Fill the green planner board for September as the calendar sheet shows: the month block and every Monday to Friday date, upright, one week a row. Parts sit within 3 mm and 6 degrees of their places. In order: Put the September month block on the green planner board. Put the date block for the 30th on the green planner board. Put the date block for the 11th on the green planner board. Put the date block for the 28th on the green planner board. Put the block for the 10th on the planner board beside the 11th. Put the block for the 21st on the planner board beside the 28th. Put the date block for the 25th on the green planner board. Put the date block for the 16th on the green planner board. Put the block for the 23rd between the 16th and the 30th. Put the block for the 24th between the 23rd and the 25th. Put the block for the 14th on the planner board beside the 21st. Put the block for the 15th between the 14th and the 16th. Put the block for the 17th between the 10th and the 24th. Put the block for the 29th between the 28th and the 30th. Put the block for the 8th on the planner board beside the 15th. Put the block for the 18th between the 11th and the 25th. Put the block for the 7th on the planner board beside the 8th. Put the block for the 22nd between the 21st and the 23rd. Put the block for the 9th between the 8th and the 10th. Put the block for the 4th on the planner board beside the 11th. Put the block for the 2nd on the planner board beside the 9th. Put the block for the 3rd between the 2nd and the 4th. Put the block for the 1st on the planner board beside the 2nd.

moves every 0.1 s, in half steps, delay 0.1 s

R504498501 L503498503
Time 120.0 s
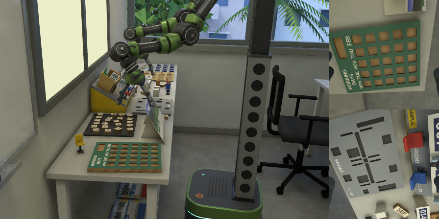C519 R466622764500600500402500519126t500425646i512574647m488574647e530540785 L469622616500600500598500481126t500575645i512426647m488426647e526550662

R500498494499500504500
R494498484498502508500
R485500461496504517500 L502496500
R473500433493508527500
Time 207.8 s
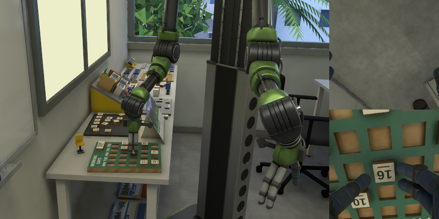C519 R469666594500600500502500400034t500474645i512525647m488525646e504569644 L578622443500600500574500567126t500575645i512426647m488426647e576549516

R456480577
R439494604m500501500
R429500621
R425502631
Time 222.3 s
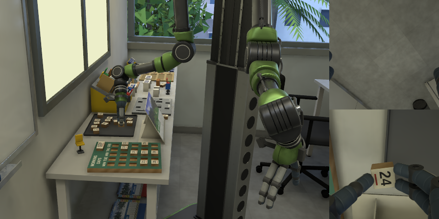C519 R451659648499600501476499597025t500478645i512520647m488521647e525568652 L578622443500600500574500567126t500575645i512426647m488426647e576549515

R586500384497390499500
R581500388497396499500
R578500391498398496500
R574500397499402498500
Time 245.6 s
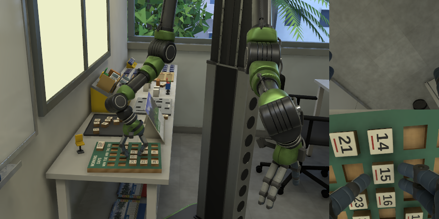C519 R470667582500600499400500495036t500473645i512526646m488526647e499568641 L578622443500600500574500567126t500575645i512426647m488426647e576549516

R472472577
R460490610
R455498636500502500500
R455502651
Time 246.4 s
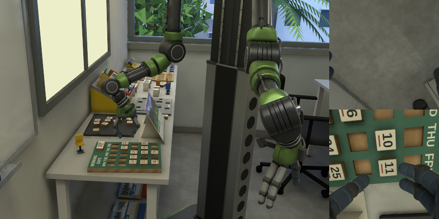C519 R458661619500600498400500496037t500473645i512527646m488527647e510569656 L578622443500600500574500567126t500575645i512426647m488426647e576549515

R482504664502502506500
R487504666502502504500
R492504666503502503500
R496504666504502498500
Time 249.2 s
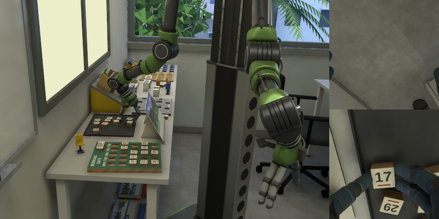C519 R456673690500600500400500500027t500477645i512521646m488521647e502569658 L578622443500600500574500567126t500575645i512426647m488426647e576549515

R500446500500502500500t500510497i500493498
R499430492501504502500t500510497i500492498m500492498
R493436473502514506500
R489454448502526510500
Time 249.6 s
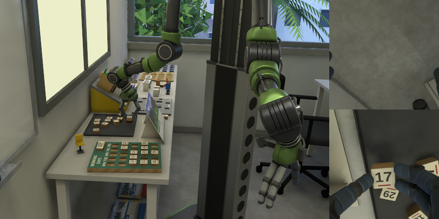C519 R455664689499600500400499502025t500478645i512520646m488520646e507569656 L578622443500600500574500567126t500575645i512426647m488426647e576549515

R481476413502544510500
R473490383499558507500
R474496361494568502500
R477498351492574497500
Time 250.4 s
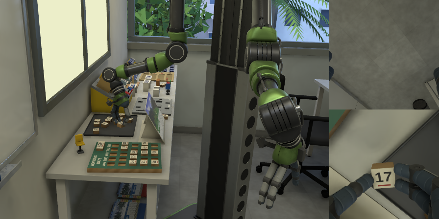C519 R449659647499600502426498568025t500478645i512520646m488520647e515569654 L578622443500600500574500567126t500575645i512426647m488426647e576549515

R531498346496582500500
R551498353496580500500
R573498369494576500500
R587500387494566502500
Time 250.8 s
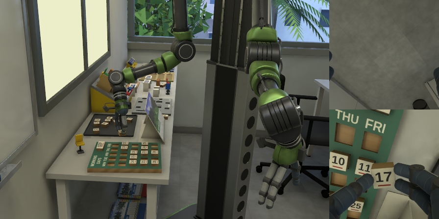C519 R454659621500600502465498594025t500478645i512520646m488520647e522568658 L578622443500600500574500567126t500575645i512426647m488426647e576549515

R584508417494552502500
R570520445496536502500
R544532471496522500500
R522536486
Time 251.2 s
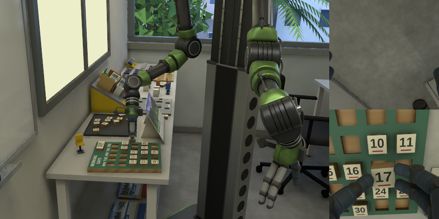C519 R468661607500600501493499600025t500478645i512520646m488520647e529566669 L579622443500600500574500567126t500575645i512426647m488426647e576549515

R507526495
R500514500498502501500
hold
hold
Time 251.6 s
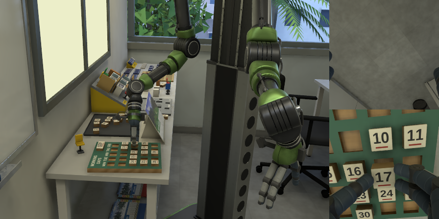C519 R469665605500600500497500600025t500478645i512520646m488520647e528566670 L578622443500600500574500567126t500575645i512426647m488426647e576549515

hold
hold
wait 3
R500504504
R500510504
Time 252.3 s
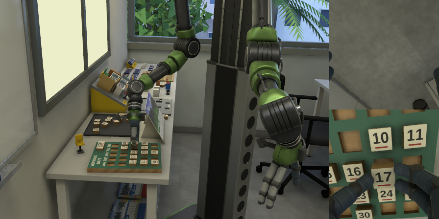C519 R469665605500600500497500600025t500478645i512520646m488520647e528566669 L578622443500600500574500567126t500575645i512426647m488426647e576549515

R500516504
R499518503
R501518502
R501516502
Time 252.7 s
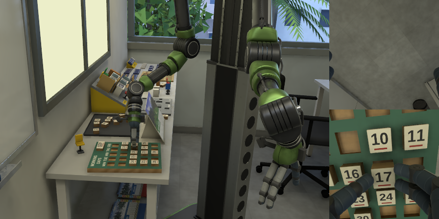C519 R469667606500600500497500600025t500478645i512520646m488520647e527567669 L578622443500600500574500567126t500575645i512426647m488426647e576549515

R501514502
R499512503
hold
hold
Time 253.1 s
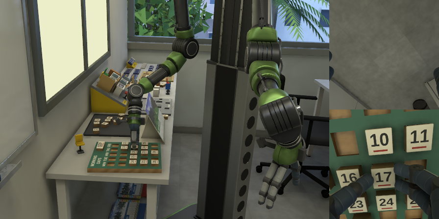C519 R469670606500600500497500600025t500478645i512520646m488520647e526567668 L578622443500600500574500567126t500575645i512426647m488426647e576549515

hold
hold
Rt500505499i500496499m500496499
Rt500501500i500499500m500499500
Rt500499500i500502500m500502500
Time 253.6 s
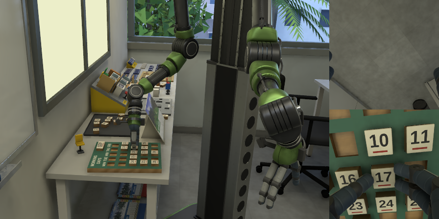C519 R469670606500600500497500600026t500478645i512520646m488520647e526567668 L578622443500600500574500567126t500575645i512426647m488426647e576549515

Rt500498500i500503500m500503500
hold
hold
R501492502t500499500
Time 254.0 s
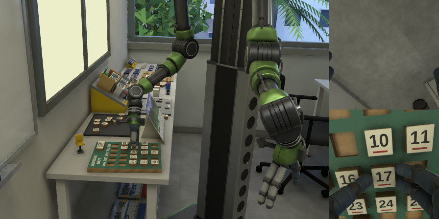C519 R469670606500600500497500600030t500476645i512523647m488523647e526567668 L578622443500600500574500567126t500575645i512426647m488426647e576549515

R501480502t500498500
R498464505t500497500i500503500m500503500
R489448511
R474450526500502500500m500503500
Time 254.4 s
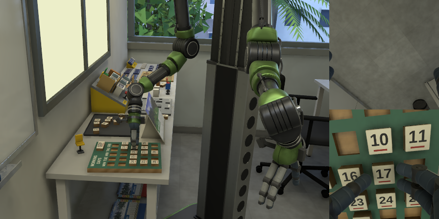C519 R469667606500600500497500600033t500474645i512524647m488524647e527567669 L578622443500600500574500567126t500575645i512426647m488426647e576549515

R450466547500506500500
R430482571500510500500t500499501i500501500
R417494596500512500500
R421500618502514499500
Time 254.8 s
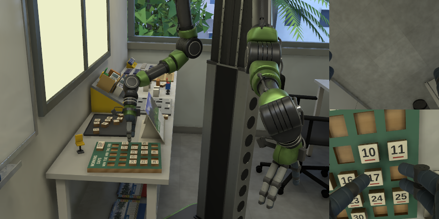C519 R462661612500600499500501600037t500473645i512526647m488527647e530566666 L579622443500600500574500567126t500575645i512426647m488426647e576549515

R436504636502516499500
R455504647503518501500
R471504653503518501500
R485504656503518501500
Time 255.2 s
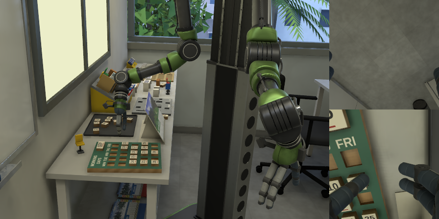C519 R450661633500600499509501600038t500472646i512527647m488527647e529567656 L578622443500600500574500567126t500575645i512426647m488426647e576549515

R494504656502518499500
R501504656502518499500
R507504656502518499500
R513504655502516499500
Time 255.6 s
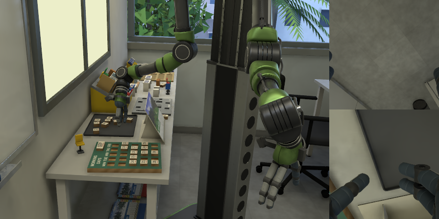C519 R448661659500600499519501598038t500472646i512527647m488527647e523568649 L578622443500600500574500567126t500575645i512426647m488426647e576549515

R519504655502516499500
R524504650502516499500
R527504641502516499500
R525508615502512499500
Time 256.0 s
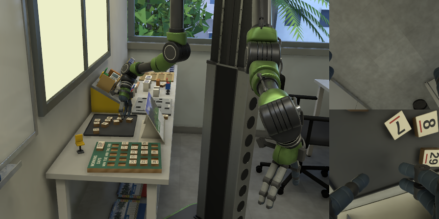C519 R450662685499600499529501596038t500472646i512527647m488527647e513569651 L578622443500600500574500567126t500575645i512426647m488426647e576549515

R517514582503508497500
R511514547
R506508524502502499500
hold
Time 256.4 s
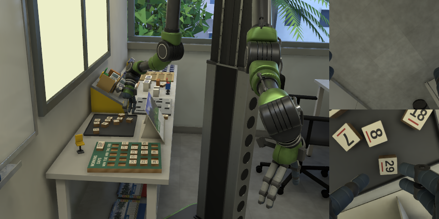C519 R454664701500600500535500594038t500472646i512527647m488527647e507569657 L578622443500600500574500567126t500575645i512426647m488426647e576549515

hold
hold
hold
hold
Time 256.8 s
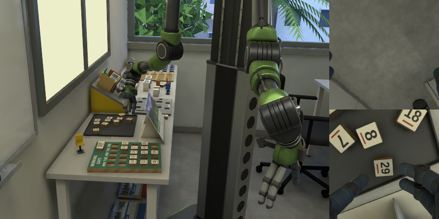C519 R454664702500600500535500594038t500472646i512527647m488527647e507569658 L578622443500600500574500567126t500575645i512426647m488426647e576549515

R500512500
R502524499
R501534502
R501538502
R501534502
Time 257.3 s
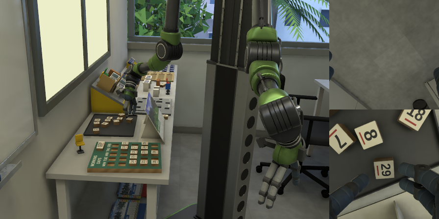C519 R454667702500600500535500594038t500472646i512527647m488527647e506569659 L578622443500600500574500567126t500575645i512426647m488426647e576549515

R501526502t500505500i500496500m500495500
R501518502t500506500i500495500
R501510502t500506500i500495500m500494500
R501506502t500506500i500495500m500494500
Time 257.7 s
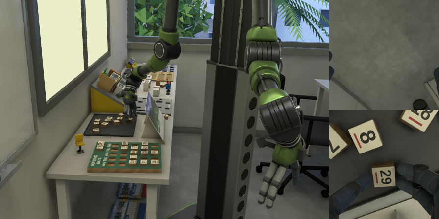C519 R454672702500600500535500594032t500475646i512524647m488524647e504569661 L578622443500600500574500567126t500575645i512426647m488426647e576549515

Rt500501500i500495500m500498500
Rt500504498i500498499m500497499
R501500502t500508497i500496498m500494498
R501488502t500512495i500493497m500492497
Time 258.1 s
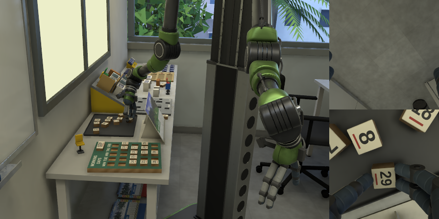C519 R454673702500600500535500594027t500478646i512522647m488521647e504569662 L578622443500600500574500567126t500575645i512426647m488426647e576549515

R501472502i500492498m500491497
R502446499t500511497
R501428493500498500500t500510497
R499434472499490498500
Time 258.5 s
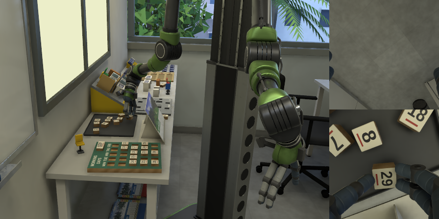C519 R454667702500600500535500594025t500479645i512522646m488521647e505569660 L578622443500600500574500567126t500575645i512426647m488426647e576549515

R495454448499478498500
R493476412500462500500
R493490381498450501500
R498496360498440501500
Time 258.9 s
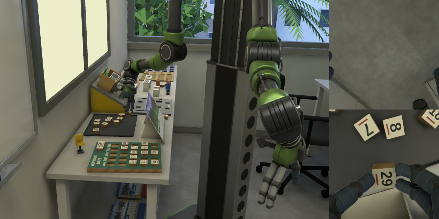C519 R453659691500600501521499598025t500479645i512522646m488521647e511569653 L578622443500600500574500567126t500575645i512426647m488426647e576549515

R502498350498434501500
R509498346498432501500
R516498348498430501500
R525500348498430501500
